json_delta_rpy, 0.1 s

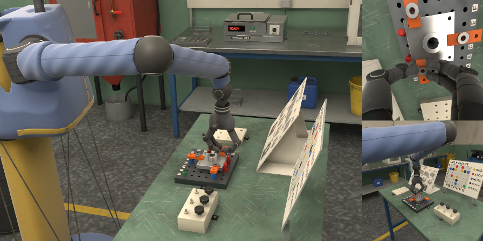R 770 -85 68, -2 1 -100, -92 39 2, 13, tips 0 -19 158, 15 16 159, -15 18 160. Base. Camera 871 -1678 945, -15 90 -42, 99 14 -6

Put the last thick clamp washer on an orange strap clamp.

{"arm": {"grip": 0.00, "middle": {"middle_x": 0.0, "middle_y": -2.1, "middle_z": -1.6}}}
